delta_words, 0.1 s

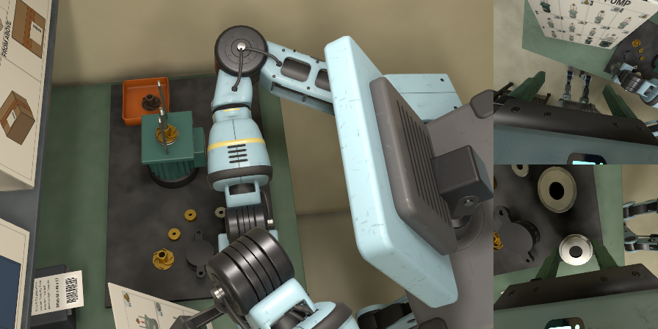R -40 1279 590, 0 99 10, 100 -1 6, 59. L -21 877 302, 0 100 0, -22 0 98, 110. Base. Camera 1337, -3 84 54, 100 4 0

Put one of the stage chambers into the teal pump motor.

R left 3 up 50 away 4 close 10 L right 0 B500500500
